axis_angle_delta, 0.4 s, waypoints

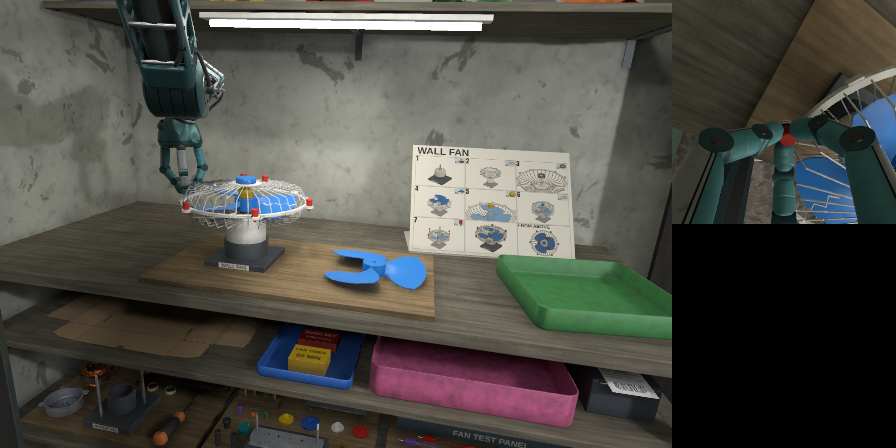R 249 491 167, 4 -4 -100, 72 -69 6, 9, tips 0 -10 151, 13 8 151, -12 7 151. Base. Camera 15 -513 370, 52 81 -27, 85 -53 5

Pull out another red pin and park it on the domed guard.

position: 0.0 0.0 1.2; rotation: 0.80 -0.58 -0.15 0.1; gripper: 0.0; thumb: 0.0 1.2 -0.6; index: -1.5 -0.9 -0.9; middle: 1.6 -0.9 -0.9
base: 0.0 0.0 0.0
